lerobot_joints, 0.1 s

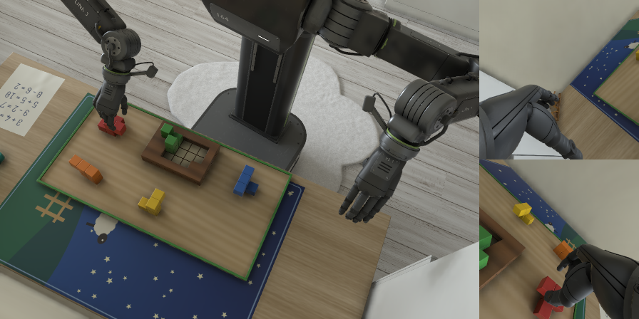R joints 100 58 -124 135 34 -61 89, 446 -174 95, 0 0 -100, 99 13 0, 25, tips 12 13 105, 12 65 106, 5 36 62, -9 34 55, -18 34 49. L joints -59 80 88 127 86 -82 27, 405 404 312, 0 0 -100, -100 0 0, 81, tips 13 10 103, 18 -89 104, 3 -90 105, -11 -90 102, -24 -88 86. Torso joints 652. Base. Camera 787 324 1006, -41 -18 -90, -52 85 7
{"right_j1.pos": 100.4, "right_j2.pos": 58.3, "right_j3.pos": -124.2, "right_j4.pos": 135.3, "right_j5.pos": 34.1, "right_j6.pos": -61.2, "right_j7.pos": 88.6, "right_grip.pos": 31, "right_thumb_x.pos": 12.2, "right_thumb_y.pos": 13.4, "right_thumb_z.pos": 104.7, "right_index_x.pos": 12.5, "right_index_y.pos": 65.2, "right_index_z.pos": 105.6, "right_middle_x.pos": 5.3, "right_middle_y.pos": 36.2, "right_middle_z.pos": 62.0, "right_ring_x.pos": -8.7, "right_ring_y.pos": 34.1, "right_ring_z.pos": 55.2, "right_little_x.pos": -18.5, "right_little_y.pos": 33.6, "right_little_z.pos": 49.3, "left_j1.pos": -58.9, "left_j2.pos": 79.8, "left_j3.pos": 88.1, "left_j4.pos": 126.6, "left_j5.pos": 85.8, "left_j6.pos": -82.4, "left_j7.pos": 26.6, "left_grip.pos": 100, "left_thumb_x.pos": 12.6, "left_thumb_y.pos": 10.4, "left_thumb_z.pos": 103.3, "left_index_x.pos": 17.7, "left_index_y.pos": -89.1, "left_index_z.pos": 104.2, "left_middle_x.pos": 3.4, "left_middle_y.pos": -89.6, "left_middle_z.pos": 105.2, "left_ring_x.pos": -10.5, "left_ring_y.pos": -90.1, "left_ring_z.pos": 102.1, "left_little_x.pos": -23.6, "left_little_y.pos": -87.9, "left_little_z.pos": 85.7, "t1.pos": 651.7, "forward.pos": 0.0, "left.pos": 0.0, "turn_left.pos": 0.0}

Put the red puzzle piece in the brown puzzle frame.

{"right_j1.pos": 99.5, "right_j2.pos": 64.0, "right_j3.pos": -124.9, "right_j4.pos": 132.8, "right_j5.pos": 33.3, "right_j6.pos": -56.5, "right_j7.pos": 82.8, "right_grip.pos": 31, "right_thumb_x.pos": 12.2, "right_thumb_y.pos": 13.1, "right_thumb_z.pos": 104.6, "right_index_x.pos": 12.5, "right_index_y.pos": 65.4, "right_index_z.pos": 105.6, "right_middle_x.pos": 5.3, "right_middle_y.pos": 36.3, "right_middle_z.pos": 62.2, "right_ring_x.pos": -8.7, "right_ring_y.pos": 34.1, "right_ring_z.pos": 55.4, "right_little_x.pos": -18.0, "right_little_y.pos": 33.6, "right_little_z.pos": 48.8, "left_j1.pos": -59.0, "left_j2.pos": 79.8, "left_j3.pos": 88.0, "left_j4.pos": 126.5, "left_j5.pos": 85.7, "left_j6.pos": -82.3, "left_j7.pos": 26.5, "left_grip.pos": 100, "left_thumb_x.pos": 12.6, "left_thumb_y.pos": 10.4, "left_thumb_z.pos": 103.3, "left_index_x.pos": 17.7, "left_index_y.pos": -89.1, "left_index_z.pos": 104.2, "left_middle_x.pos": 3.4, "left_middle_y.pos": -89.6, "left_middle_z.pos": 105.2, "left_ring_x.pos": -10.5, "left_ring_y.pos": -90.1, "left_ring_z.pos": 102.1, "left_little_x.pos": -23.6, "left_little_y.pos": -87.9, "left_little_z.pos": 85.7, "t1.pos": 651.5, "forward.pos": -0.3, "left.pos": 0.1, "turn_left.pos": 0.0}
